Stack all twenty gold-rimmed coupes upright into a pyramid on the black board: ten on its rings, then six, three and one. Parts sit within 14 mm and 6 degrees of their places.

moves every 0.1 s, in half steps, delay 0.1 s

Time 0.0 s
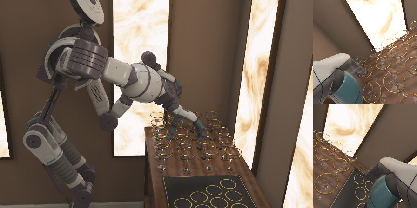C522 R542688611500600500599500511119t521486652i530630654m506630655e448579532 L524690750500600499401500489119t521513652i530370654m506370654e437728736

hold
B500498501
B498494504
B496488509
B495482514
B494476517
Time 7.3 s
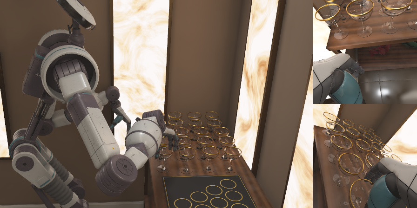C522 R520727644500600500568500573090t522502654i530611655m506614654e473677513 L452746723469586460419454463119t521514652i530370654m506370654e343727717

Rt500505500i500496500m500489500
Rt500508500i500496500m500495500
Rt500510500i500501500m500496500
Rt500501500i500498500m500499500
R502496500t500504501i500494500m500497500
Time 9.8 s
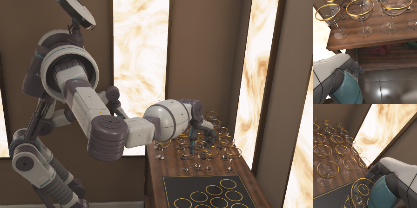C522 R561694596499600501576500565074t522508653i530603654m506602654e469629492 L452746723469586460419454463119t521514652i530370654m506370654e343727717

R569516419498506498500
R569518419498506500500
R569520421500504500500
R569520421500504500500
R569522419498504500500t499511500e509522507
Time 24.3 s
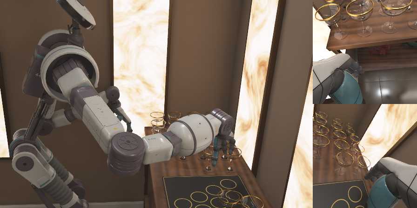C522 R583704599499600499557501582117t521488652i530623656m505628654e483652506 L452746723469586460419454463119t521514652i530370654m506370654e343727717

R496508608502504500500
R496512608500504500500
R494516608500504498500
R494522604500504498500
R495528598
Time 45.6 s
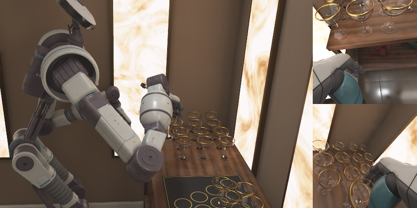C522 R527688662500600500573500568075t521509653i530605655m505603655e498680539 L452746723469586460419454463119t521514652i530370654m506370654e343727717

R579488426500522500500
R579496424500522498500
R579500424498524498500e480466451
R579500426498524500500e486466458
R578498428500524500500
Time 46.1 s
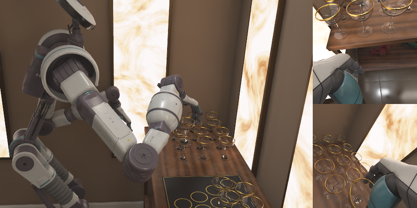C522 R548685642500600500585500552075t521509653i530605655m505603655e493671526 L452746723469586460419454463119t521514652i530370654m506370654e343727717

R579500426500524500500
R579500426500524498500
R577502426498524498500
R579502426498524498500
R579502426500524500500
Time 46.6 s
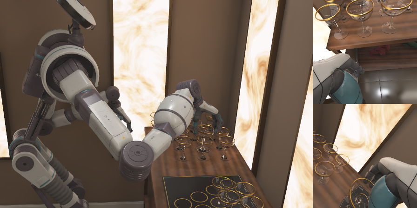C522 R569685623499600500595500532075t521509653i530605655m505603655e490665518 L452746723469586460419454463119t521514652i530370654m506370654e343727717

R579504426500524500500
R579506426498522498500
R578512428498522498500e503490496
R576516430498520498500
R569522437500518498500
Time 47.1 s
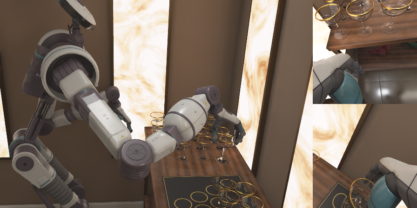C522 R590687603499600500599501511075t521509653i530605655m505603655e490663516 L452746723469586460419454463119t521514652i530370654m506370654e343727717

R558530447500514500500
R539538465498512500500
R521548481498510498500
R507568493498510498500
R502582498498510498500
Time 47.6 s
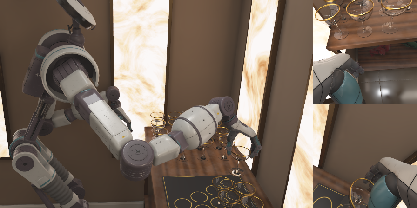C522 R603696590499600500600501498075t521509653i530605655m505603655e490665518 L453746723469586460419454463119t521514652i530370654m506370654e343727717

R500584502500508498500
R500572502500506500500
R500554502t499512500i499491500m501495499
R500534502e496508501
R498516500e497500496
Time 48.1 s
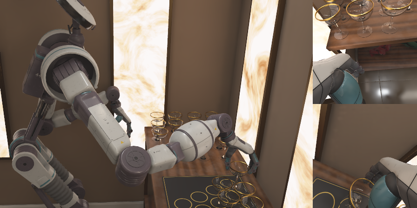C522 R603715590499600500600501492075t521509653i530605655m505603655e487672520 L453746723469586460419454463119t521514652i530370654m506370654e343727717

Re498498498
R500500500
hold
R498504500500500498500
R495512495
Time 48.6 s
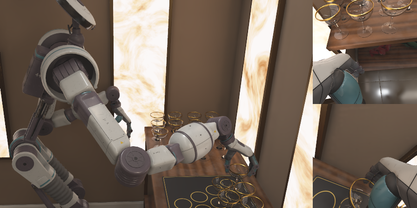C522 R603718590499600500600501492075t520509653i530605655m506603655e487673520 L452746723469586460419454463119t521514652i530370654m506370654e343727717

R491524489503500496500t501512500
R493526489503500496500
R493526491503500496500
R497518496
R498512500
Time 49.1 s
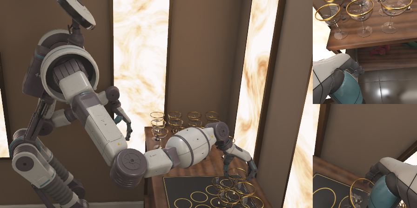C522 R602723588502600501600498492075t521509653i530605655m506603655e483674518 L452746723469586460419454463119t521514652i530370654m506370654e343727717

R502504500
R500502500
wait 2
R500500500t501509500i499494500m501496500
R500498500t500503500i500498500m500499500
Rt500499500i500501500m500501500
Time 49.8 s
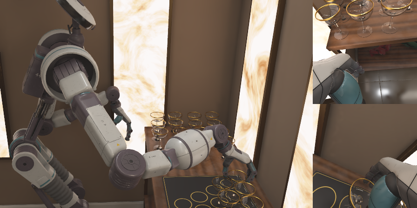C522 R602725588503600502600498492075t521508653i530605655m506603655e482674518 L452746723469586460419454463119t521514652i530370654m506370654e343727717

hold
Ri500501500m500501500
Rt500499500i500501500m500501500
R500498500t500497500i500503500m500503500
Rt500493500i500507500m500508500
R500496500t500491500i500509500m500512500
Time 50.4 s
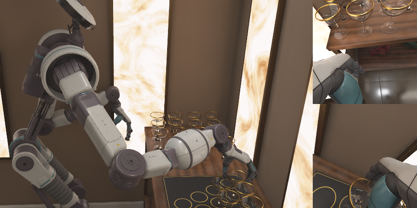C522 R602724588503600502600497492082t521505653i530609655m506606655e482674518 L452746723469586460419454463119t521514652i530370654m506370654e343727717

R500492500t501490500i500510500m500513500
R500478500t501490500i500510500m500512500
R498464502t500491499i500509500m500511500
R492450513500498502500t500494499i500503501
R482446530497496504500t500498499i500503499
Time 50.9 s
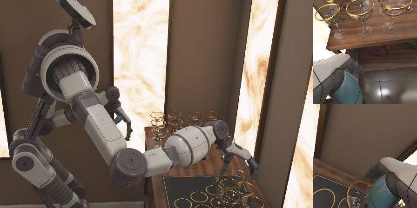C522 R601719588503600502600497492117t521489653i530626655m506626655e483673517 L453746723469586460419454463119t521514652i530370654m506370654e343727717

R468450554497490504500e518488504
R456460575497482504500i500503499
R446470586498474502500
R444478589500470502500
R441488591500468502500
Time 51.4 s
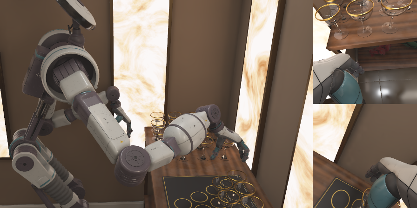C522 R591708605501600500600499508119t521488652i530628654m506628655e487671519 L452746723469586460419454463119t521514652i530370654m506370654e343728717

R443492593500464500500
R443494591502462500500
R446494588502462502500e513508520
R444498587502464502500e515508524
R446502588500464500500
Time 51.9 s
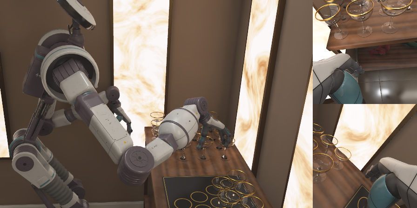C522 R576706629500600499592500539119t521487652i530628654m506628655e489674524 L452746723469586460419454463119t521514652i530370654m506370654e343727717

R444504589502462500500
R443504591502462502500
R443506591502464502500
R443510591500468500500
R443518591500472500500
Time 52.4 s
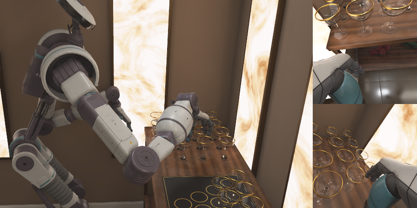C522 R561707653500600500574500567119t521487652i530628654m506628655e494679533 L452746723469586460419454463119t521514652i530370654m506370654e343727717

R446526586502474500500
R456532571502480500500
R467536554502488500500
R480536532
R492530515
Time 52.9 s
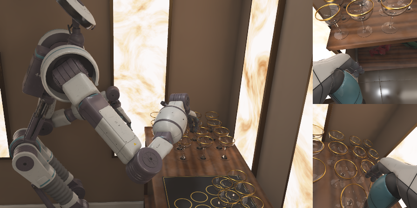C522 R549715672500600500561500580119t521488652i530628654m506628655e497687546 L452746723469586460419454463119t521514652i530370654m506370654e343727717

R497518504
hold
hold
hold
R498522500t500506502i500494501m500498500
R498544502t500509502i500491501m500494500e492508497
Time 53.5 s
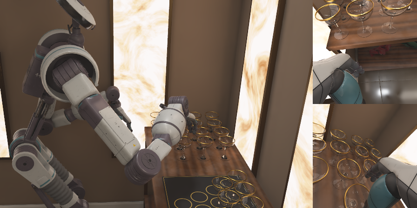C522 R548718673500600500561499579119t521488652i530628654m506628655e495689547 L452746723469586460419454463119t521514652i530370654m506370654e343727717

R498550502t500511501i500489500m500491499e490510499
R502536500500500500500t500509500i500490500m500490500
R500522500i500490500m500490500
Rt500494499i500490500m500490500
Rt500488498i500490500m500489500
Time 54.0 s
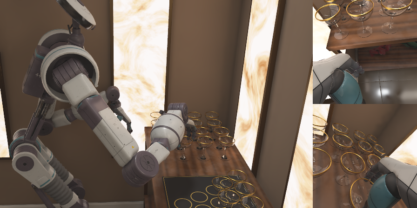C522 R548728673500600500561500579091t521502655i530612655m506615655e493692547 L453746723469586460419454463119t521514652i530370654m506370654e343727717

Ri500496500m500489500
Ri500502500m500495500
Rt500501500i500500499m500501500
Rt500505501i500497500m500501500
Rt500510502i500493500m500498500
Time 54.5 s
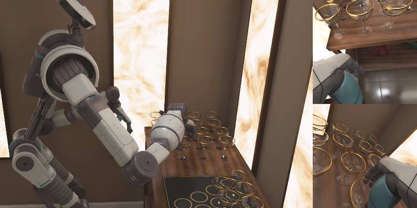C522 R548728674500600500561500579092t521492653i530605654m506604655e493692547 L452746723469586460419454463119t521514652i530370654m506370654e343727717

Rt500512502i500491500m500496499
hold
Rt500507500i500493499m500497499
Rm500497500
Rt501506500i499492499
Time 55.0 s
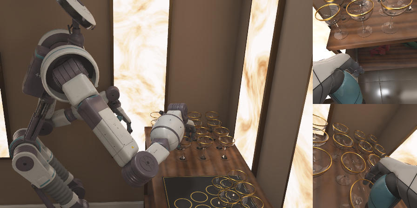C522 R548728674500600500561500579078t521501655i530599654m506600654e493692547 L452746723469586460419454463119t521514652i530370654m506370654e343727717

Rt501507500i499492499m500497500
R500492500t501508501i499492500m500497500
R500476500t501508501i500491500m500497500
R501458492t500509501m500497500
R503440478500498500500
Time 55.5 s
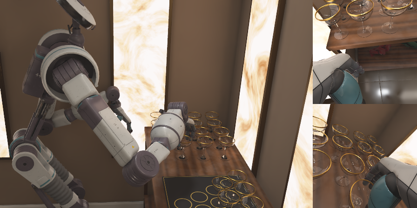C522 R548725673500600500561500579076t521502654i530598655m506598654e493691547 L453746723469586460419454463119t521514652i530370654m506370654e343727717

R504432456500494500500
R507432432500490500500
R510440413498488502500
R511446405500486502500
R511454401500484502500
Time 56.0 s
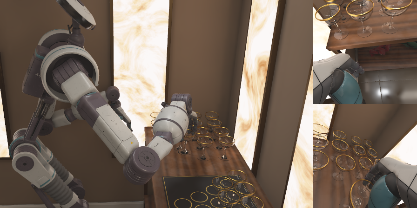C522 R550708658501600500555500584076t521502654i530598655m506598654e494680535 L452746723469586460419454463119t521514652i530370654m506370654e343727717

R510458398500482502500
R512460399500480502500
R512462397500478502500
R512464397500478502500
R512466395500478502500
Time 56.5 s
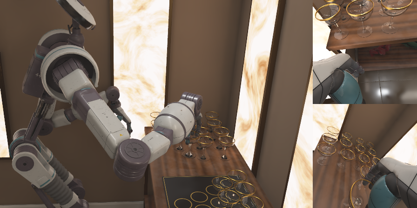C522 R552697631500600500539500592076t521502654i530598655m506598654e486661513 L452746723469586460419454463119t521514652i530370654m506370654e343727717

R512468395498478500500
R512470395498476502500
R514470393500476502500e465426457
R514474393500476502500e467426461
R512476393500476502500
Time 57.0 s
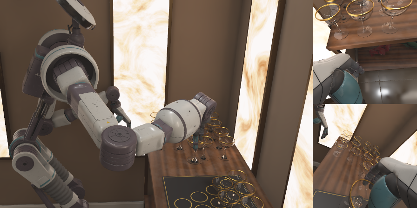C522 R556688603501600501519499598076t521502654i530598655m506598654e476641498 L453746723469586460419454463119t521514652i530370654m506370654e343727717

R510482392500476502500
R513484391498478502500
R513492391498480502500
R514504395498480502500
R513518405498482502500t502509501i499491499m500497499
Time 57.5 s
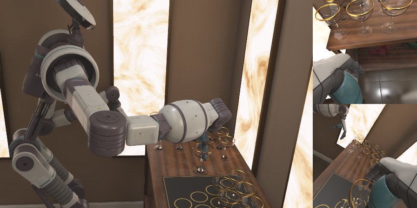C522 R559684575500600501499499600076t521502654i530598655m506598654e469625491 L452746723469586460419454463119t521514652i530370654m506370654e343727717

R508538424500484502500
R505556448500486502500
R504576470498488500500
R502592488498488500500t500510501i500491499
R500594498498490500500
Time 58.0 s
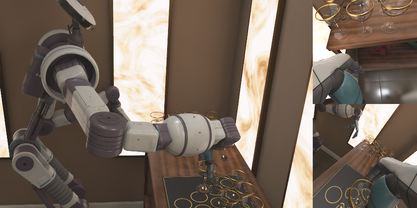C522 R561698560500600501485499599076t522502654i529598655m505597654e468626491 L452746723469586460419454463119t521514652i530370654m506370654e343727717

R500586502498492500500
R500566502e509536511
R498548502e505520507
R500526500e505512505
Re504506503
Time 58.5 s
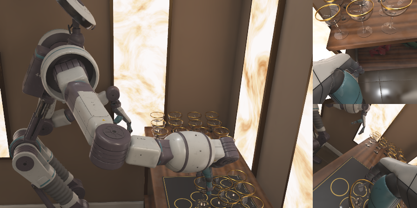C522 R560717560500600500480500598076t522502654i530598655m505597654e470638494 L453746723469586460419454463119t521514652i530370654m506370654e343727717

hold
hold
R500500500t499510501
R502506500
R510518503
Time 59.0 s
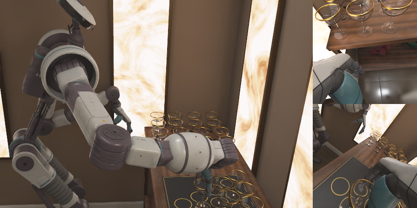C522 R561718560500600500480500598076t521502654i530598655m505598654e470638494 L452746723469586460419454463119t521514652i530370654m506370654e343727717

R514528504
R512530504500498500500
R508524503
R502516502
R500508500
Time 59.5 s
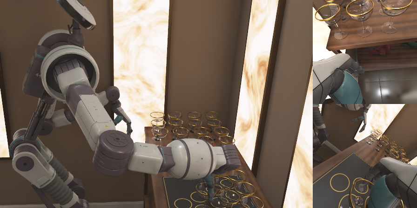C522 R563724561500600500479500598076t521502654i530598655m505598654e472645497 L453746723469586460419454463119t521514652i530370654m506370654e343727717

hold
hold
R500502500
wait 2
Rt501507500i500493499
Rt500502500i500498500m500499500
Rt500499500i500501500m500501500
hold
Rt500500501i500501500m500501500
Rt500500501i500501500m500502500
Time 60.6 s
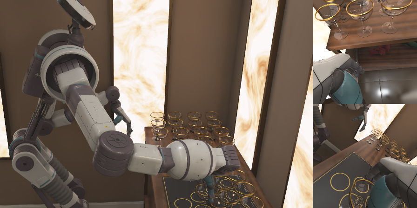C522 R563725560500600500479500598079t520499654i530599655m505599654e472646497 L452746723469586460419454463119t521514652i530370654m506370654e343727717

R500498500t500498501i500503500m500503500
Rt501494499i500509500m500509500
R500496500t501488497i500514500m500515500
R500494500t501488496i500518499m500519500
R500478500t501493498i500516500m500518500
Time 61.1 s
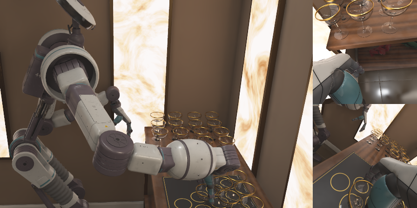C522 R563725560500600500479500598102t521489653i530612655m505612654e472646497 L452746723469586460419454463119t521514652i530370654m506370654e343727717

R499460504t500499500i500513499m501513500
R502442514500502500500
R504434533500504500500
R508438560500510500500m500501500
R509452584500514500500
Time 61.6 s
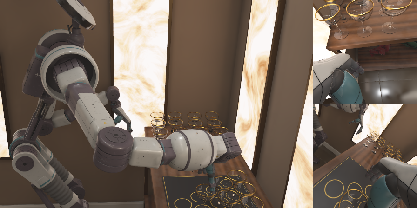C522 R564712565500600500482500598119t521486652i530628654m506628654e472642496 L452746723469586460419454463119t521514652i530370654m506370654e343727717

R511464600500518500500e524522519
R514474607500522500500e527528524
R513482611502524500500e529534528
R513488611502526500500
R513492611502528498500
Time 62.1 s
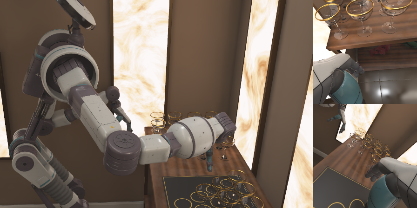C522 R567704592499600499501501600119t521486652i530628654m506628654e479648502 L452746723469586460419454463119t521514652i530370654m506370654e343727717

R511498612500530498500t500501500
R513500613500530498500
R513502613502530498500t500501500
R513506611502530498500
R513508611502530498500
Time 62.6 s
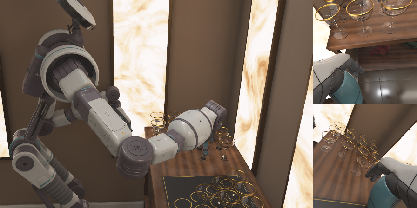C522 R570704622499600500527501596119t521488652i530628654m506628654e489659514 L452746723469586460419454463119t521514652i530370654m506370654e343727717

R513508613500530498500
R513510613500528498500
R513512613500526498500
R513516611500524498500
R512524609500522498500
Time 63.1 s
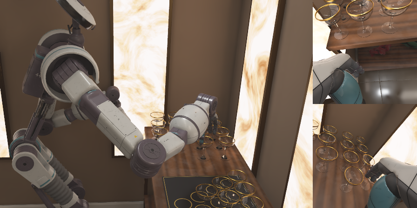C522 R574706652499600500551501586119t521488652i530628654m506628654e500672534 L452746723469586460419454463119t521514652i530370654m506370654e343727717

R512532603500520498500e529538587
R510538588500514498500
R507540568500510498500
R505540541
R502534518
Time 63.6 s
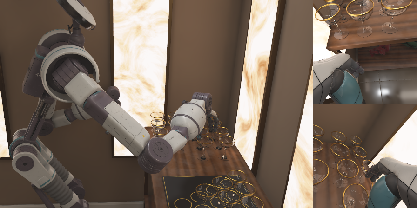C522 R577714675500600500562501578119t521488652i530628654m506628654e507681555 L453746723469586460419454463119t521514652i530370654m506370654e343727717

R501520504
R500508500
hold
hold
hold
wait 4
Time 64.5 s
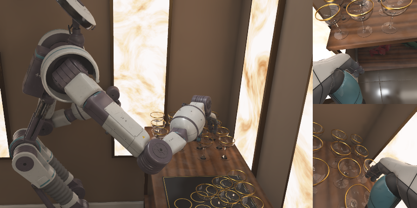C522 R577718676500600500562500578119t521488652i530628654m506628654e507683558 L452746723469586460419454463119t521514652i530370654m506370654e343727717

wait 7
R500524500t500507501i500495501m500497500
R500546500t500511501i500491501m500493500
R498552500t500513501i500489500m500490500
R500536500502500500500t500511500i500490500m500490500
R500520500t500510500i500490500m500490500
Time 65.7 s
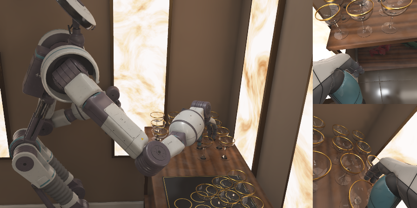C522 R577726676500600500562500578097t522500653i530617655m506619654e505686558 L453746723469586460419454463119t521514652i530370654m506370654e343727717

Rt500510500i500490500m500490500
R500500500i500490500m500489500
Rt499500500i500496500m500495500
R500500500t500498500i500501500m500495500
Rt500502500i500499500m499500500
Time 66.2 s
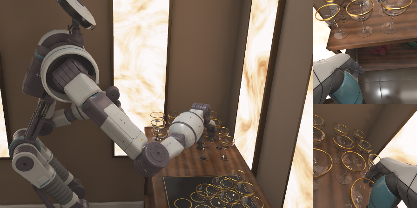C522 R577728676500600500562500578077t521508653i530606655m506606654e504687558 L452746723469586460419454463119t521514652i530370654m506370654e343727717

R500496500t501508500i500496500m500499500
R500482500t501512500i500493500m500498500
R500464498t501512500i500492500m500496500
R498442488t500512500i500490500m500495500
R494428473
R489430444m500495499e501462448
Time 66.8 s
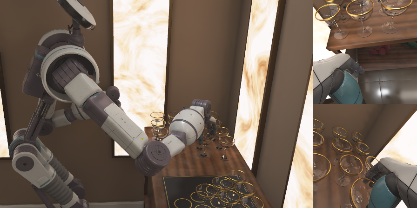C522 R577721675500600500562500578074t522511653i530606655m506605655e505685557 L453746723469586460419454463119t521514652i530370654m506370654e343727717

R484442421e488458426
R481456401
R478470392
R476482390
R476488390
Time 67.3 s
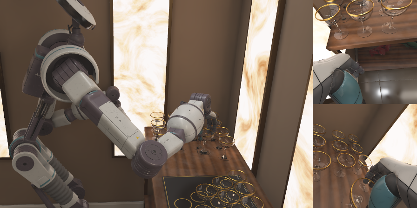C522 R572707654500600501562499578074t521510653i530605655m506604654e500675537 L452746723469586460419454463119t521514652i530370654m506370654e343727717

R477492388
R477496388498500502500
R479500388
R478504390e439416411
R478506390
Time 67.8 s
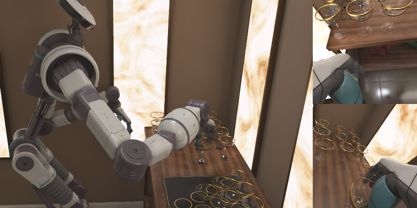C522 R566705625500600500562500578074t521510653i530605655m506604654e485661512 L452746723469586460419454463119t521514652i530370654m506370654e343727717

R476510390
R476518392
R480526396
R483534413
R486540436
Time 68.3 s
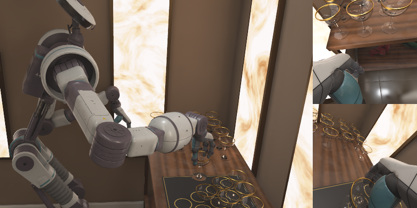C522 R560709596500600500563500578074t521510653i530605655m506604654e470633493 L452746723469586460419454463119t521514652i530370654m506370654e343727717

R491540462
R496532481
R501518494
hold
hold
